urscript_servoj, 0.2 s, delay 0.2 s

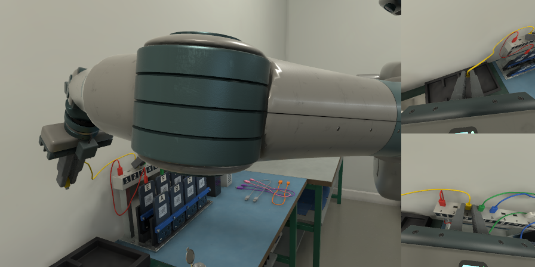R joints 91 4 -99 75 -139 70 -95, 849 71 258, 79 -1 -62, -1 -100 0, 21. L joints 114 65 -110 99 -97 52 -154, 738 427 343, 63 -14 -76, -21 -98 0, 12. Torso joints 703. Base. Camera 158 819 566, 49 -85 -21, -87 -49 -5
servoj([1.5871, 0.0616, -1.7317, 1.3020, -2.4313, 1.2197, -1.6555]) # right
rq_move(213) # right
servoj([1.9822, 1.1288, -1.9273, 1.7264, -1.6872, 0.9101, -2.6911]) # left
rq_move(231) # left
set_torso([0.703])
set_base([0.000, 0.000, 0.0000])

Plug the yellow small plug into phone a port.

servoj([1.5867, 0.0599, -1.7320, 1.2978, -2.4299, 1.2182, -1.6578]) # right
rq_move(201) # right
servoj([1.9812, 1.1282, -1.9275, 1.7254, -1.6870, 0.9092, -2.6915]) # left
rq_move(255) # left
